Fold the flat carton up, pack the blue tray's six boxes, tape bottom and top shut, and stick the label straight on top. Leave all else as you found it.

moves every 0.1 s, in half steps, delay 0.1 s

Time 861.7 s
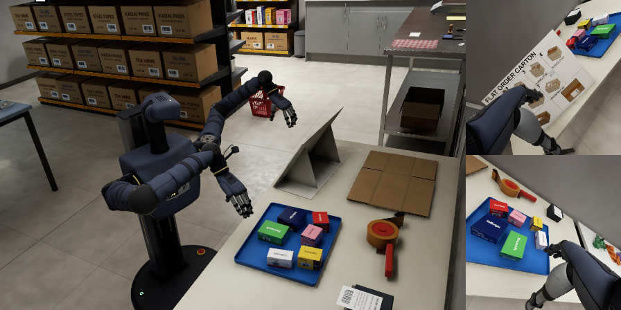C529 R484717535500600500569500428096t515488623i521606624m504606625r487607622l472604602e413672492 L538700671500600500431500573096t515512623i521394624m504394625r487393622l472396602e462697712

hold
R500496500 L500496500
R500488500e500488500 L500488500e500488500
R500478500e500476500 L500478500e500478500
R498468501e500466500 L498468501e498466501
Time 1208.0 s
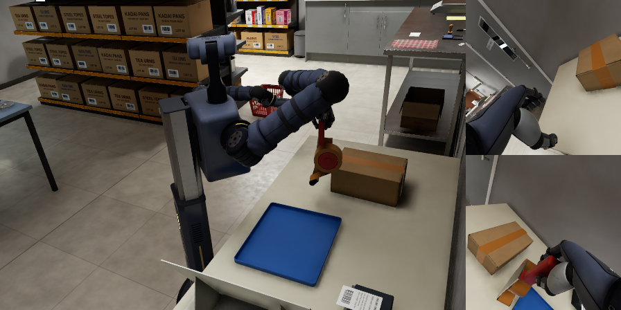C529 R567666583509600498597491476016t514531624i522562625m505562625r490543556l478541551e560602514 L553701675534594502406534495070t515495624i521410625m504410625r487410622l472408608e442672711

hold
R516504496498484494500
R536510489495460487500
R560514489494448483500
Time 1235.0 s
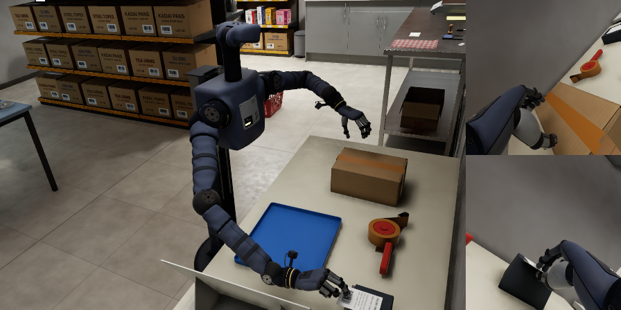C529 R558737446576550459544413476002t515540624i524557625m506557625r490540566l479539559e458694512 L613701623522594474441534573070t515495624i521410625m504410625r487410622l472408608e577672734

Rt501511495i499493497m499494497r500500497l500500497
Rt501512495i499493497m499493497r500500497
Ri498492497r500500497l501500497
Rm500493497r500500497
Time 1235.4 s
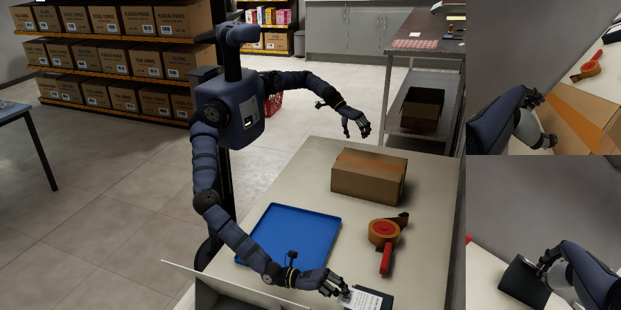C529 R558736446576550459543413476000t515542623i523556625m506556625r490540563l479539556e458693512 L613701624522594473441534573070t515495624i521410625m504410625r487410622l472408608e577672734

Rt501509497r500500497l500500498
Ri499493498r500500497l500500498
Rl500500498
R496498501r500501497l500501498
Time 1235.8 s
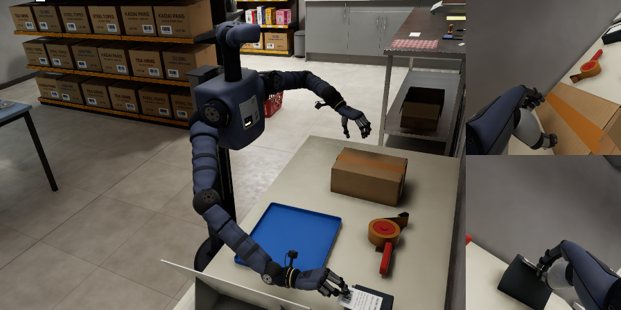C529 R558736446577549459543413476000t515542623i523555625m506556625r490540559l479539554e458694512 L613701624522594473441534573070t515495624i521410625m504410625r487410622l472408608e577672734

R492484503l500501498
R488472507
R484464508t501510496i499493497r499501499l500501499
R484456508
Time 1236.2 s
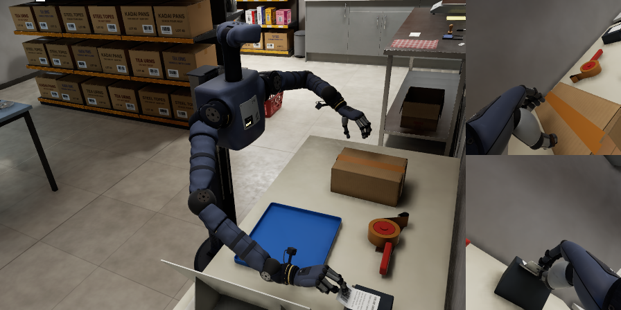C529 R556731446576550459544413476000t515543623i523554625m506554624r490541557l479541552e452691510 L613701623522594473441534573070t515495624i521410625m504410625r487410622l472408608e577672734

R484452508
R484444508r500502499l500501499e456466490
R483436511
R479428512
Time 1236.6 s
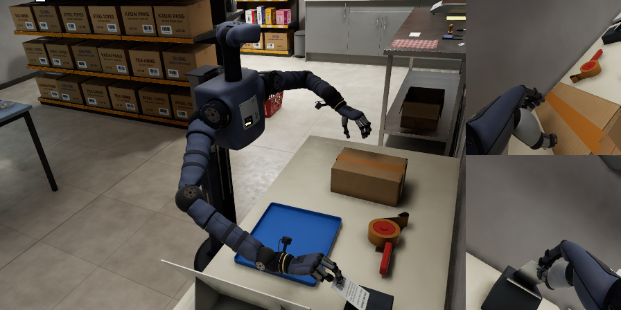C529 R553721448576550459544413476000t515543623i524554624m506554624r490543556l478542551e445687509 L613701623522594474441534573070t515495624i521410625m504410625r487410622l472408608e577672734

R475420513
R475412513
R474410516
R481430513
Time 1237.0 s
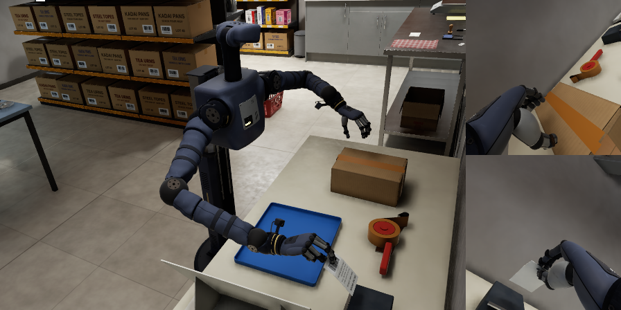C529 R547701451576550459544413476000t515543623i524554624m506554624r490543556l478542550e431675509 L613701623522594474441534573070t515495624i521410625m504410625r487410622l472408608e577672734

R491466505
R498494501
hold
hold
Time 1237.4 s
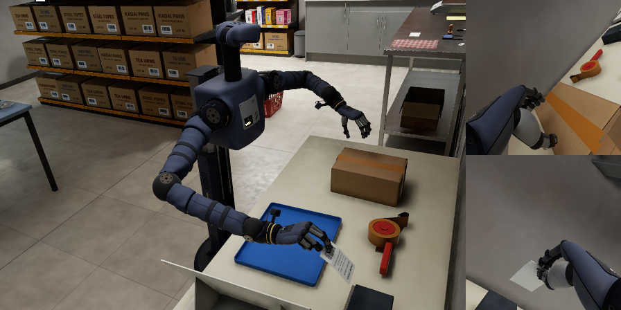C529 R546697452576550459544413476000t515543623i524554624m506554624r490543556l478542550e429673509 L613701623522594473441534573070t515495624i521410625m504410625r487410622l472408608e577672734

R521500548e502502499 L508502487504508501500t500490500i500510500m500508500r500508500l500510501
R545500594e504508501 L518502472507518502500t500487500i500514500m500512500r500512500l500514501
R555500612500502500500e513516500 L524504466507522502500t500488500i500513500m500512500r500512500l500512500
R555502610e521520499 L522504467507520502500t500499500i500501500m500504500l500503500
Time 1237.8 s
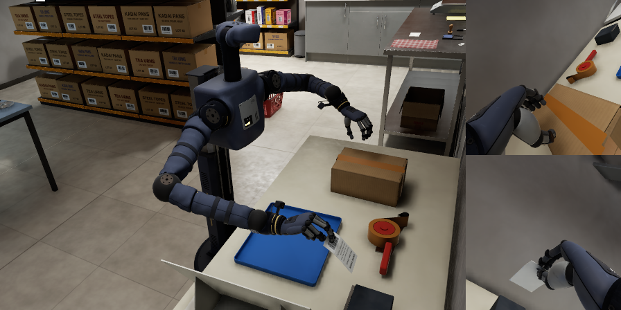C529 R553697468576550458543413476000t515543623i524554624m506554624r490543556l478542550e430674509 L616702619518595475448530580046t515484624i521423625m504422625r487421622l473422609e581677728

R553500611502502499500 L520504467507520502500t500493500i500503500m500501500r500506500l500503500
R551500611502502499500 L520502467507522502500t500499500i500503500m500503500l500503500
R551500611500502500500 L519504465506522500500t500497500i500504500m500505500
R553500611 L519504465506520500500t500499500i500501500m500501500
